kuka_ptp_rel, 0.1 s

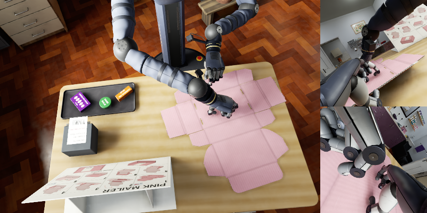R joints 68 18 -80 63 86 -47 -41, 641 -3 -1, 18 -3 -98, 24 97 2, 28, tips 13 17 107, 16 77 107, 6 44 74, -10 40 66, -21 39 59. L joints 19 20 -52 117 -19 -54 58, 512 -22 50, 50 -31 -81, -81 15 -57, 29, tips 16 -16 107, 16 -77 108, 6 -44 74, -10 -40 66, -21 -39 60. Torso joints 706. Camera 1003 -280 943, -45 4 -89, 28 95 -10

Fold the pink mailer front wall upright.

R: PTP_REL {A1 0.01, A2 0.10, A3 -0.03, A4 0.20, A5 -0.08, A6 0.03, A7 0.15}
R: GRIP(30.5)
L: PTP_REL {A1 1.94, A2 -0.29, A3 0.52, A4 -1.04, A5 3.87, A6 -2.07, A7 -1.13}
L: GRIP(28.4)
L: SET_thumb({thumb_x 0.3, thumb_y 0.9, thumb_z -0.3})
